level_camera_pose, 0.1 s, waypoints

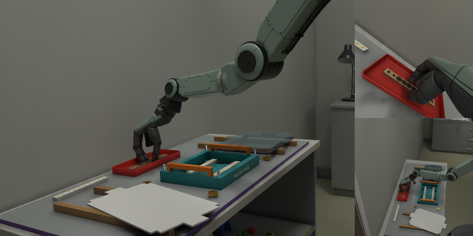R -118 329 1334, 0 100 -1, -84 1 55, 23, tips 19 35 149, 30 77 150, 8 77 150, -14 49 74. Base. Camera 370, -1 15 99, 100 6 0
R470582583500600499416501555023t500500500i500500500m500500500r500500500 B500500500

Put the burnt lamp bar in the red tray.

R469576581500600499416501555021t500501500i500499500m500500501r500500504 B500500501
